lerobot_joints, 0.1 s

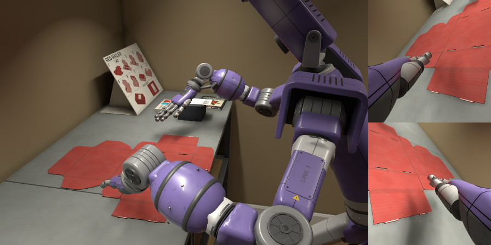R joints 75 40 -18 85 74 -83 -38, 592 -243 851, 5 7 -100, 57 81 9, 30, tips 56 104 74, 27 145 95, 4 153 102, -17 145 97. L joints 37 65 6 107 84 -66 -22, 489 355 851, 7 -5 -100, -81 57 -9, 30, tips 56 -104 74, 27 -145 95, 4 -153 102, -17 -145 97. Torso joints 329. Base. Camera 97 992 1385, 34 -86 -37, -93 -36 0
{"right_j1.pos": 74.7, "right_j2.pos": 39.6, "right_j3.pos": -18.0, "right_j4.pos": 85.2, "right_j5.pos": 74.5, "right_j6.pos": -83.2, "right_j7.pos": -38.3, "right_grip.pos": 31, "right_thumb_x.pos": 55.8, "right_thumb_y.pos": 104.0, "right_thumb_z.pos": 74.2, "right_index_x.pos": 26.6, "right_index_y.pos": 145.0, "right_index_z.pos": 95.4, "right_middle_x.pos": 4.1, "right_middle_y.pos": 153.2, "right_middle_z.pos": 102.3, "right_ring_x.pos": -17.5, "right_ring_y.pos": 145.2, "right_ring_z.pos": 97.4, "left_j1.pos": 36.8, "left_j2.pos": 65.5, "left_j3.pos": 5.6, "left_j4.pos": 107.4, "left_j5.pos": 84.0, "left_j6.pos": -66.4, "left_j7.pos": -22.4, "left_grip.pos": 32, "left_thumb_x.pos": 55.7, "left_thumb_y.pos": -103.9, "left_thumb_z.pos": 74.4, "left_index_x.pos": 26.6, "left_index_y.pos": -145.0, "left_index_z.pos": 95.4, "left_middle_x.pos": 4.2, "left_middle_y.pos": -153.5, "left_middle_z.pos": 102.2, "left_ring_x.pos": -17.4, "left_ring_y.pos": -145.1, "left_ring_z.pos": 97.1, "t1.pos": 329.1, "forward.pos": 0.0, "left.pos": 0.0, "turn_left.pos": 0.0}

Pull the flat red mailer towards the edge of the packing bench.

{"right_j1.pos": 72.6, "right_j2.pos": 38.8, "right_j3.pos": -18.3, "right_j4.pos": 84.1, "right_j5.pos": 73.7, "right_j6.pos": -80.9, "right_j7.pos": -40.1, "right_grip.pos": 31, "right_thumb_x.pos": 55.6, "right_thumb_y.pos": 103.7, "right_thumb_z.pos": 74.9, "right_index_x.pos": 26.6, "right_index_y.pos": 145.3, "right_index_z.pos": 95.3, "right_middle_x.pos": 4.4, "right_middle_y.pos": 152.3, "right_middle_z.pos": 103.1, "right_ring_x.pos": -17.4, "right_ring_y.pos": 145.3, "right_ring_z.pos": 97.3, "left_j1.pos": 35.3, "left_j2.pos": 63.7, "left_j3.pos": 4.7, "left_j4.pos": 106.0, "left_j5.pos": 82.5, "left_j6.pos": -64.6, "left_j7.pos": -24.4, "left_grip.pos": 31, "left_thumb_x.pos": 55.2, "left_thumb_y.pos": -104.5, "left_thumb_z.pos": 74.6, "left_index_x.pos": 26.6, "left_index_y.pos": -145.3, "left_index_z.pos": 95.3, "left_middle_x.pos": 4.1, "left_middle_y.pos": -152.9, "left_middle_z.pos": 101.4, "left_ring_x.pos": -17.3, "left_ring_y.pos": -145.0, "left_ring_z.pos": 97.2, "t1.pos": 329.0, "forward.pos": 0.0, "left.pos": -0.1, "turn_left.pos": 0.0}
